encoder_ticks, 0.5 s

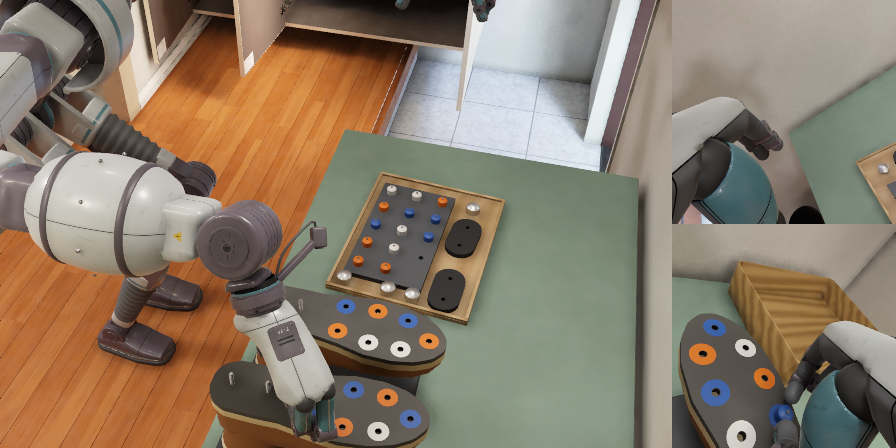R joints 1 102 35 83 71 -67 56, 731 -784 169, 1 0 -100, 65 -76 0, 10, tips 23 37 133, 26 78 135, 8 56 79. L joints 142 27 -75 100 71 -98 70, 760 -24 346, 0 0 -100, -100 0 0, 119, tips 22 14 152, 30 -130 154, 6 -130 154. Torso joints 271. Base. Camera 921 -1332 1052, -19 70 -69, 97 26 0
2062,3214,2447,2988,2851,1288,2681,10,23,37,133,26,78,135,8,56,79,3659,2355,1191,3191,2861,939,2842,119,22,14,152,30,-130,154,6,-130,154,271,0,0,2048

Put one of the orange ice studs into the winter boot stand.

2101,3216,2453,3038,2844,1231,2709,9,24,38,133,26,80,135,8,55,92,3659,2355,1191,3191,2861,939,2842,119,22,14,152,30,-130,154,6,-130,154,271,0,0,2048
